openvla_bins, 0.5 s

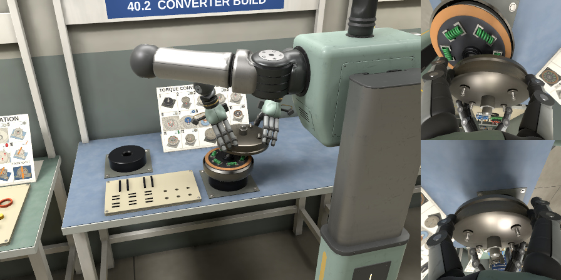R 204 -26 1480, -29 89 36, 21 42 -88, 126, tips 0 -74 143, 23 78 145, 0 74 145, -23 89 140. L 55 -10 1450, 33 82 47, -22 -42 88, 126, tips 0 75 143, 23 -82 144, 0 -74 145, -23 -87 141. Base. Camera 827, -2 -88 -47

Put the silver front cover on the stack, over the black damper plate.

103 141 103 128 128 128 233 128 128 128 128 128 128 128 128 128 128 128 128 103 141 104 127 130 129 234 128 128 128 128 128 128 128 128 128 128 128 128 128 128 128
